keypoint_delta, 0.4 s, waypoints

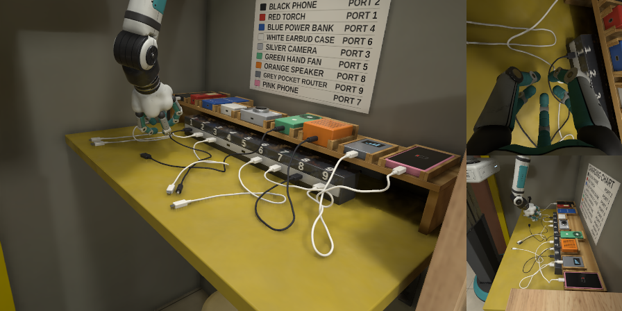R -184 225 853, 5 77 64, 93 19 -31, 33, tips 0 -24 146, 23 -8 147, 14 20 146, -14 20 146, -23 -7 147. Base. Camera 300, 2 34 94, 100 -5 0

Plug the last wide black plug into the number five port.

R527500467436501469432500512t500501500i500500500m500500500r500500500l500500500 B500500500
